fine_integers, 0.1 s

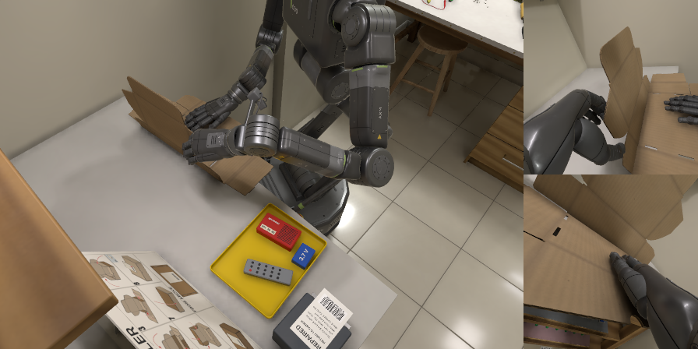R 380 31 781, 37 8 -93, 91 18 38, 30, tips 56 104 75, 27 143 97, 4 154 101, -18 144 97, -40 122 86. L 443 261 980, 3 -42 -91, -91 37 -20, 46, tips 15 -16 125, 21 -76 126, 4 -78 126, -13 -78 122, -27 -81 109. Base. Camera 532 838 1664, -22 -54 -81, -93 37 1
37998,3101,78099,18179,22151,4377,3007,5608,10361,7462,2677,14333,9694,449,15403,10132,-1774,14402,9698,-3960,12220,8603,44293,26124,97964,15587,-24224,5494,4600,1495,-1588,12456,2136,-7598,12579,391,-7780,12560,-1278,-7805,12169,-2745,-8053,10920,0,0,0

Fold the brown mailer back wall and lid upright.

37624,2885,76644,18536,22582,3580,1463,5604,10369,7453,2683,13549,10523,551,14374,11201,-1676,13622,10487,-3949,12250,8469,41358,23709,96354,13966,-25617,6422,4542,1539,-1522,12427,2177,-7450,12590,393,-7780,12582,-1280,-7787,12166,-2735,-8076,10936,-11,-6,-2
